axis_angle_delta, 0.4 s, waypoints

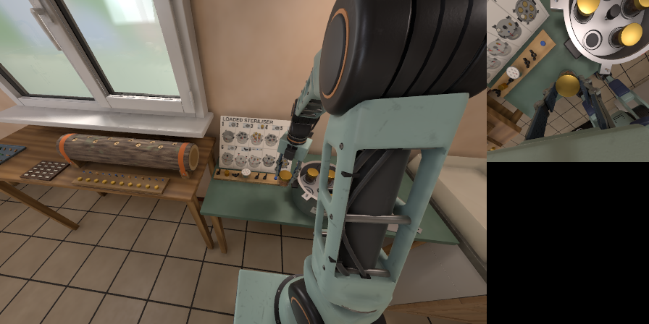R 448 16 214, 0 1 -100, -45 -89 -1, 50. Base. Camera 0 143 725, 70 7 -71, 11 -99 0

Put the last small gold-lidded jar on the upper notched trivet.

position: 1.7 -9.3 2.7; rotation: -0.02 0.00 -1.00 34.5; gripper: 4.1
base: 0.0 0.0 0.0
